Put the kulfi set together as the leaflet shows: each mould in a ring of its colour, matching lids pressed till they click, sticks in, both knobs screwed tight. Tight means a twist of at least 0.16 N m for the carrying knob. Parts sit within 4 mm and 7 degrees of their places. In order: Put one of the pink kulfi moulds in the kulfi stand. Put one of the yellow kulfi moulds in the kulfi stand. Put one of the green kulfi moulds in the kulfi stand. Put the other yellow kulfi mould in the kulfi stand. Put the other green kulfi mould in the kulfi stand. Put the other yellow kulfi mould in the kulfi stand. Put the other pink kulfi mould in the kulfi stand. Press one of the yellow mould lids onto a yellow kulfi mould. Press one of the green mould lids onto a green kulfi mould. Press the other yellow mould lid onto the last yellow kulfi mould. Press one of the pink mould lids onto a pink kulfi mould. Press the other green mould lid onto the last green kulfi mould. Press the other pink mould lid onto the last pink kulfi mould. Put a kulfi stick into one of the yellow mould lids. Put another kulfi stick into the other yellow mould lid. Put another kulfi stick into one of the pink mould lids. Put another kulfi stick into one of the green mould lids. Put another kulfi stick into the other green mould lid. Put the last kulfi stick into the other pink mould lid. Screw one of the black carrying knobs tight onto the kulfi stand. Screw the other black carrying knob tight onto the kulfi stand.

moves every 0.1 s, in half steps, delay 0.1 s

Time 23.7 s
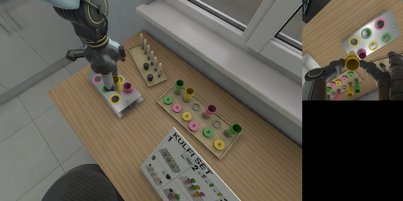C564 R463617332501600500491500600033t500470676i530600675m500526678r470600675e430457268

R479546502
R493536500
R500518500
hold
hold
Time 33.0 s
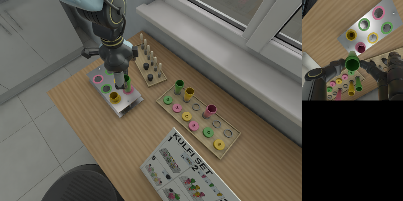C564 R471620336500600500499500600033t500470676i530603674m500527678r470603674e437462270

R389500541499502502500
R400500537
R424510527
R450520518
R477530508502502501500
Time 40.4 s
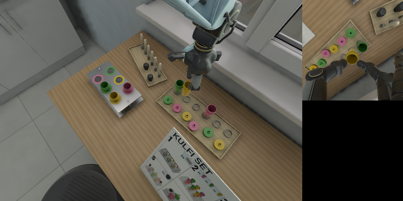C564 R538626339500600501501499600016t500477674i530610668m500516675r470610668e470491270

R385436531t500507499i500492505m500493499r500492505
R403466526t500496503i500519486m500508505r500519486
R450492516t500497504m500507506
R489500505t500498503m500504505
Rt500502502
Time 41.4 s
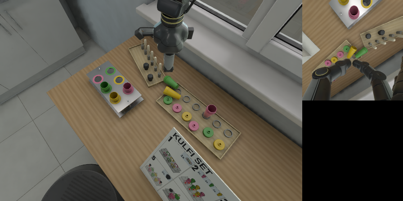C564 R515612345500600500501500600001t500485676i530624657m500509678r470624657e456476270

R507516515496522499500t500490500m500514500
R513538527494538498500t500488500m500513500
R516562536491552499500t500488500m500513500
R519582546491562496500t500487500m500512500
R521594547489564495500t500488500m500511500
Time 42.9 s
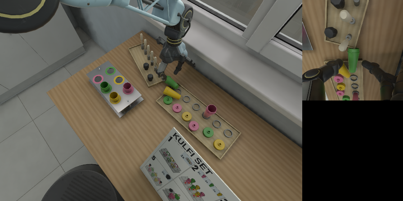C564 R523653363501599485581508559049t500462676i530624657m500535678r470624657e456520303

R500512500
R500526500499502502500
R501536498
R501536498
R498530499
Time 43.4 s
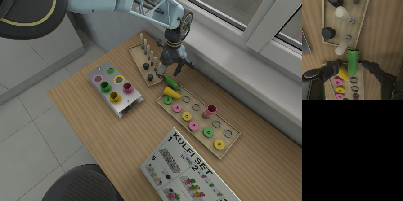C564 R523657363500599484581509558049t500462676i530624657m500535678r470624657e457523304

R500524500
R500520500
R500518500
hold
R500502500
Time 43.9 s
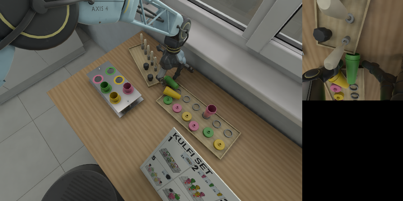C564 R523664362500599484581509558049t500462676i530624657m500535678r470624657e458528304

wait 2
Rt500502500m500498500
Rt500505500m500494500
hold
Rt500505500m500495500
Rt500505500m500494500
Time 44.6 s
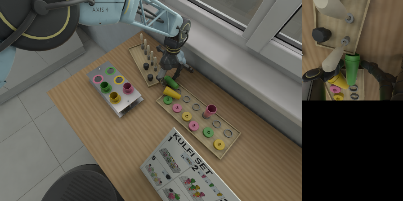C564 R523664362500599485581509558044t500465676i530624657m500532678r470624657e458528304

Rt500505500m500495500
Rt500505500m500495500
Rt500502499m500496499
Rt500506498i500496503m500489496r500496503
Rt500510497i500493506m500483494r500493506
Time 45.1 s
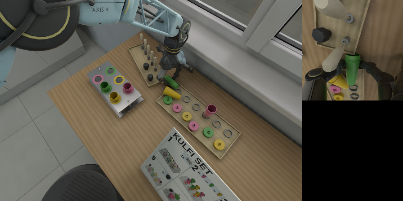C564 R523664362500599485581509558034t500470676i530624657m500527679r470624657e458528304

Rt500511496i500493506m500482493r500493506
Rt500512497i500492506m500482494r500492506
R500498500i500492506r500492506
R501496498i500492506r500492506
R501492498t500511497i500492505r500492505
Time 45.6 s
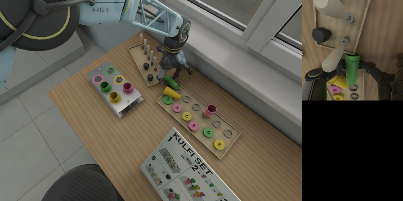C564 R523664362500599485581509558031t500471676i530614665m500526678r470614665e458528304

R502486497i500492505r500492505
R502480497i500493504r500493504
R501474498i500492504r500492504
R500470497
R498466499i500494503r500494503
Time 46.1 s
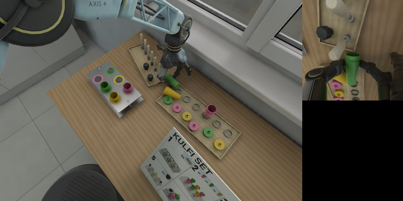C564 R523660362500599485581509558031t500471676i530603672m500526678r470603672e458525304

R496460495i500494503r500494503
R485446477502502501500
R473436459504502501500
R458446435506504502500
R445470419508504503500
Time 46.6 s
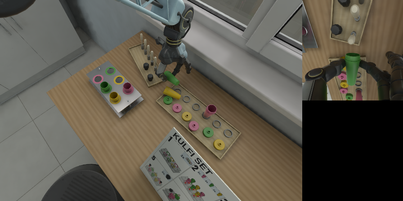C564 R520648357500599486581508558031t500471676i530595676m500526678r470595676e455510300

R437488406509504504500
R435494399511504505500
R434498396511504505500
R433500398511504505500
R431500397511504505500
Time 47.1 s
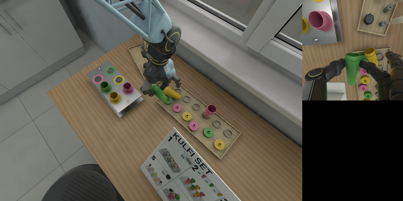C564 R504644333497600496583504555031t500471676i530595677m500526678r470595677e452485285

R431498397511504505500
R434498396511504505500
R433500398510504507500
R435500402510504507500
R440502408510504507500
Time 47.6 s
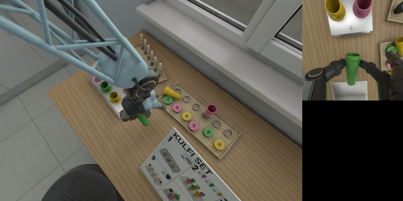C564 R488644309495600506585501553031t500471676i530595677m500526678r470595677e454470265

R444512413511504505500
R446530417509504504500
R454552430507504505500
R467572450505502506500
R479572470
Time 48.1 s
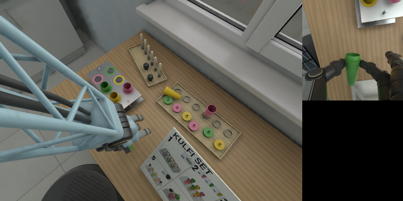C564 R473648286491598515587500550031t500471676i530595677m500526678r470595677e466470245

R492554487502500501500
R497528498
R500510500
hold
hold
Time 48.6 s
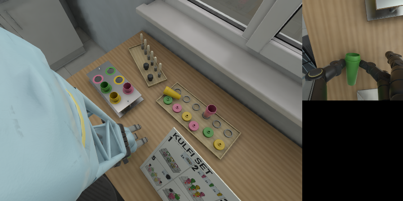C564 R469661281490598517587500550031t500471676i530595677m500526678r470595677e477480243

R500500500
R500502500
R500508500502500501500
R500510500
R501510498502500501500
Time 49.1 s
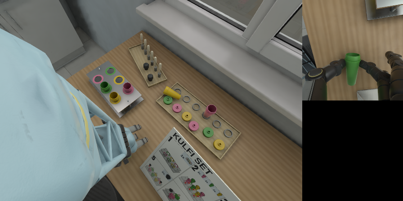C564 R469662281489598518587501550031t500471676i530595677m500526678r470595677e477481242

R500508500503500500500
R500506500
R500506500502500501500
R500504500
R498504499502500501500
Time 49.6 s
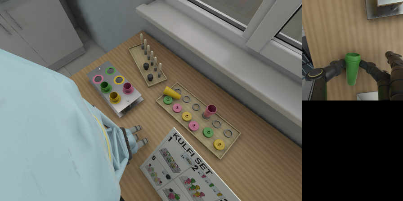C564 R469664281489598519587500550031t500471676i530595677m500526678r470595677e480484240

R498504499
hold
R500504500
hold
R500504500
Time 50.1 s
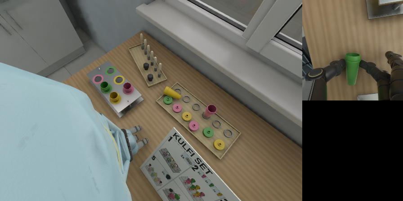C564 R469665281488597520587500550031t500471676i530595677m500526678r470595677e482485239

hold
R500504500
R500500500
hold
hold
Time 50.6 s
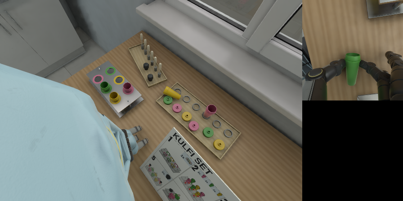C564 R469666281488597520587500550031t500471676i530595677m500526678r470595677e482486239

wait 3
Rt500507498m500489497
R500498500t500501500m500498500
Rt500499500m500501500
hold
Rt500499500
Rt500499500m500500499
R497500500494500498500t500496500m500504500
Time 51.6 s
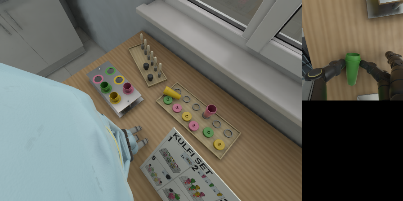C564 R469666281488597520587500550035t500470676i530595677m500528678r470595677e482485239

R497498505486500495500t500491500i500514493m500509500r500514493
R496498509483500493500t500490500i500517491m500510500r500517491
R497498508483500490500t500494500i500517490m500507500r500517490
R499498504483498490500i500514490m500503500r500514490
R498496506484498491500i500512491r500512491
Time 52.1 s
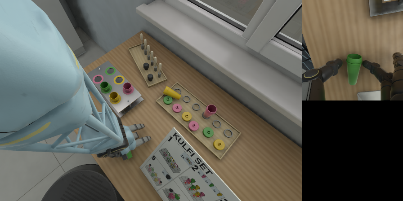C564 R469665281493599509587501550053t500461676i530611668m500537678r470611668e472482256

R497498508483498493500i500511491r500511491
R498498506481500492500
R497500508481500492500i500504496r500504496
R495498507481498492500e416508590
R497498505483498490500e415512584
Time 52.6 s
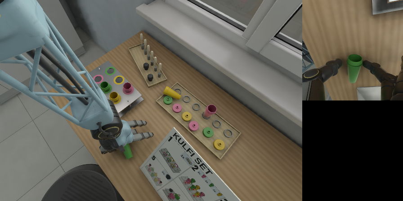C564 R468665283500600494587503550054t500461676i530624658m500538678r470624658e454481279

R498498506481498489500
R497500508480500490500e410522581
R496502509478498489500e408528577
R498502506477498488500e406534576
R497502508477498488500
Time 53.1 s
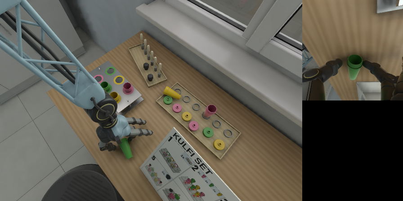C564 R467665283508597477586505550054t500461676i530624657m500538678r470624657e433485298

R496502509474498489500
R495504511470498486500e398558570
R495504511469498485500e404560562
R496504509473498486500e421556549
R498502506480498490500
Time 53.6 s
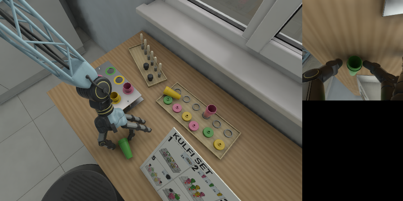C564 R467665285518588455587507549054t500461676i530624657m500538678r470624657e410497315

hold
hold
R500500500498500499500
hold
hold
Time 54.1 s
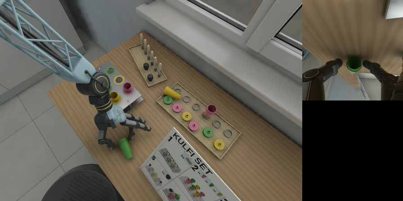C564 R467665286522584450587507549054t500461676i530624657m500538678r470624657e402502319

R506500499t500503500m500497500
R509500501500498497500t500505500m500495500
Rt500505500m500495500
Rt500505500m500495500
Rt500505500m500495500
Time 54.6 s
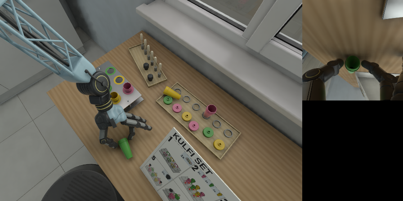C564 R468665286523583450586506550045t500465676i530624657m500533678r470624657e401503320

Rt500505500m500495500
Rt500505500m500495500
Rt500505500m500495500
R500496500t500502499m500497499
R500492500t500506498i500496503m500490497r500497503
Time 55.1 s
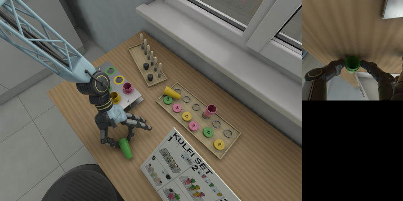C564 R468665286523583450586506550035t500470676i530624657m500528679r470624657e401503320

R500488500t500510496i500493505m500484494r500494505
R501484498t500511496i500492506m500482494r500493506
R501482498t500512497i500492506r500492506
R500478500i500493505r500492506
R498470503i500492505r500492506
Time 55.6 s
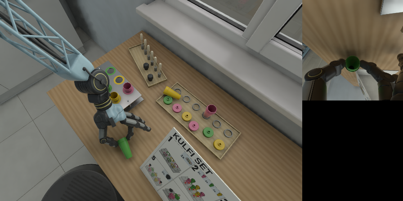C564 R468662286523583450586506550033t500471675i530615664m500527677r470616663e401500318

R497460508503500502500i500492505r500492505
R496434527511500508500i500494504r500492505e488432462
R491410547521502512500i500495503r500492505e477410447
R484402570529502518500i500495503r500492505e479398433
R482406583536500521500i500495503r500492504e492404425
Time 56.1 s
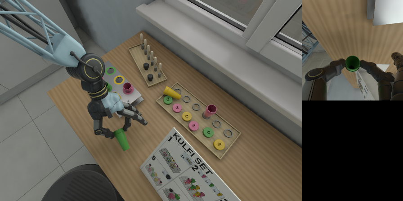C564 R466645294518589459586506550033t500471676i530606670m500527677r470605671e397486310

R481410595541500525500i500495503r500493504e500412424
R478410603545500527500i500495503r500494503e511420422
R479422605546500528500i500495503r500496502e531436429
R480450604548500529500e540462450
R481472602547502527500i500495503e544484473
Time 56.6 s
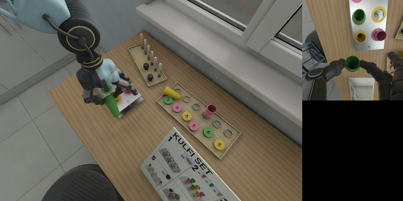C564 R459623320496600495584506553033t500471676i530599674m500527677r470595676e398464291

R481488602546502525500e561496480
R480496596546500525500e580502481
R483502596547500527500e590512484
R481502602549502528500e596524490
R478504607549502528500e594536499
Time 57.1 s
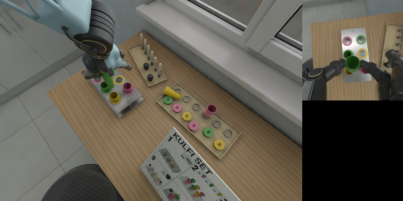C564 R453621347474591534583503555033t500471676i530595676m500527677r470595676e413463286

R480504604550502526500e590548508
R483510589544502524500e586554510
R487518567533502519500e577552509
R493526541522502514500
R497532518
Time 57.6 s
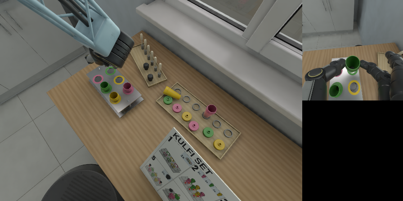C564 R448623370459567561583500556033t500471676i530594676m500527677r470595676e433474288

R499528504
R497516500
hold
hold
hold
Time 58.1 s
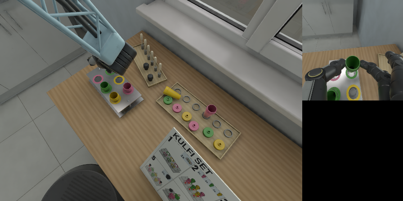C564 R448627372458564564583500555033t500471676i530594676m500527677r470595676e438480290

R500516500500500497500
R501532498501500496500
R500546500499500494500
R501554498
R500558500500500497500
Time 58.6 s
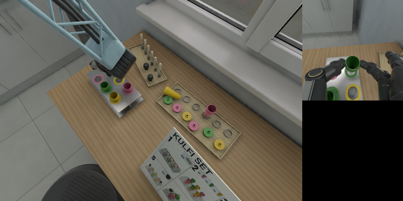C564 R448635372460566563583498555033t500471676i530594676m500527677r470595676e440483292

R500560500
R501552498
R501540498
R500528500e502524514
R498522499
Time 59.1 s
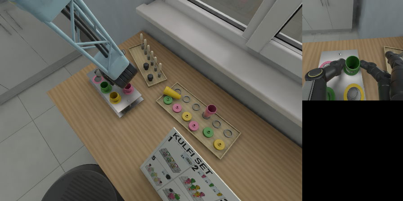C564 R448648372460566563583498555033t500471676i530594676m500527677r470595676e444494297

R498512499
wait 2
R500500500
Rt500509498m500487497
R500502500t500503499m500496499
Rt500499500m500501500
